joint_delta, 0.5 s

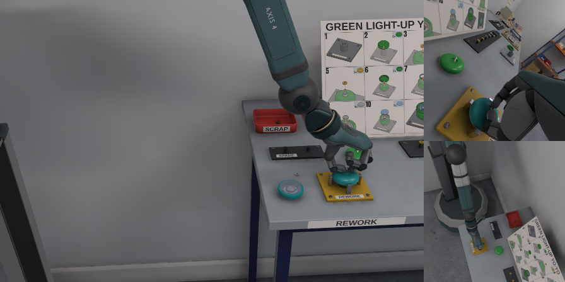R joints 9 98 60 -18 0, 676 -80 43, 6 -1 -100, 99 -16 6, 1, tips 18 34 106, 19 56 108, 7 45 63. Torso joints 938. Camera 263 -808 627, 14 83 -53, 98 -17 -2

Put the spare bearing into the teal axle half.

R500523468514499499t504525483i505478483m500500500 T499
